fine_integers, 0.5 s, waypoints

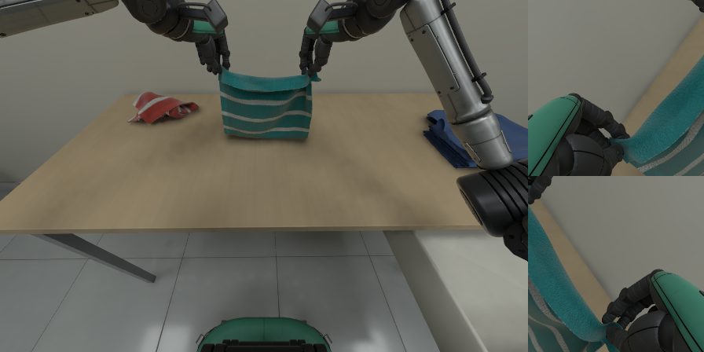R 667 -113 1041, 34 1 -94, 85 42 32, 0, tips 14 45 122, 24 57 126, 3 61 127, -13 50 122, -27 52 109. L 670 112 1041, 35 0 -94, -87 37 -32, 0, tips 16 -52 119, 26 -61 127, 4 -47 122, -12 -48 122, -28 -50 109. Base. Head 0 35. Camera 189 0 1197, 66 0 -75, 0 -100 0
66686,-11310,104108,15236,23920,2820,0,1382,4487,12195,2369,5693,12588,299,6062,12696,-1257,4984,12199,-2696,5168,10916,67047,11194,104092,-15868,23459,-2840,0,1578,-5244,11942,2581,-6118,12726,403,-4657,12174,-1228,-4839,12173,-2783,-5026,10937,0,0,0,1,6121

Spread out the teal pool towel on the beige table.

63873,-11547,102364,15391,24190,2573,0,1886,7285,10669,1978,3758,11746,500,4612,12011,-1257,4979,12200,-2703,5162,10916,64146,10962,102363,-16048,23714,-2597,0,1967,-7237,10736,1984,-3539,11649,429,-4488,12085,-1228,-4833,12174,-2777,-5022,10937,-23,1,0,-2,6121
